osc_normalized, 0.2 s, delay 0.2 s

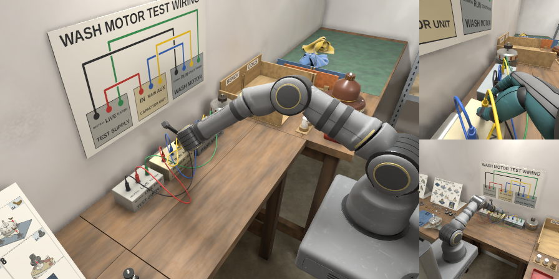R 691 -35 93, 67 0 -74, 0 -100 0, 7, tips 12 26 104, 13 53 106, 6 37 62. Base. Camera 109 621 742, 46 -66 -60, -83 -56 0

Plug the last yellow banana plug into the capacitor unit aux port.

[0.000, 0.000, 0.000, 0.000, 0.000, 0.000, 0.82, 0.000, 0.000, 0.000, 0.000, 0.000, 0.000, 0.000, 0.000, 0.000, 0.000, 0.000, 0.000]
